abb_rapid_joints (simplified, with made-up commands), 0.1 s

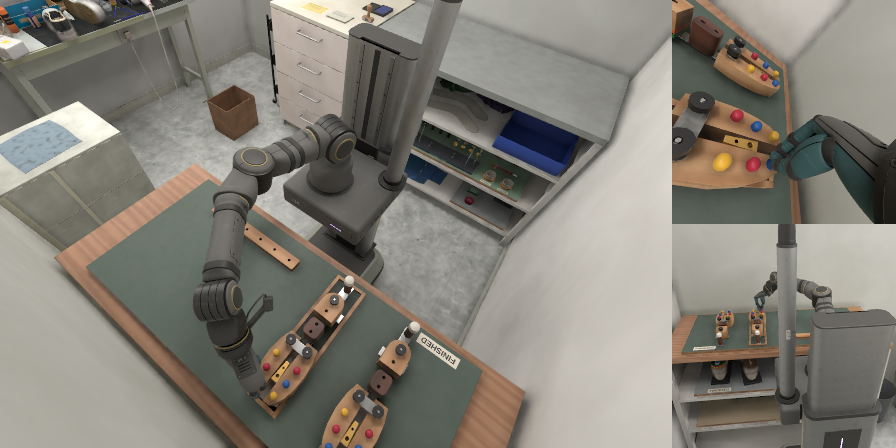R joints 16 79 85 58 -65 57 -23, 612 239 72, 0 0 -100, 50 87 1, 0, tips 12 34 104, 19 41 105, 4 38 103. Torso joints 523. Base. Camera 630 386 773, -49 -30 -82, -59 80 7
MoveAbsJ [16.3,79.1,85.2,57.6,-64.5,56.8,-22.9], v10, fine, tool0;
g_MoveTo 0.0;
Set_thumb [12.1,34.4,103.8];
Set_index [18.7,41.5,105.2];
Set_middle [3.7,37.7,102.7];
Set_torso [523.0];
Set_base [0.0,0.0,0.0];

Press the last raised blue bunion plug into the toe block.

MoveAbsJ [16.2,79.4,86.6,57.3,-65.7,58.3,-22.6], v60, fine, tool0;
g_MoveTo 0.3;
Set_thumb [12.9,40.2,102.0];
Set_index [17.3,35.3,102.5];
Set_middle [3.7,37.7,103.3];
Set_torso [521.3];
Set_base [-0.1,0.0,0.0];
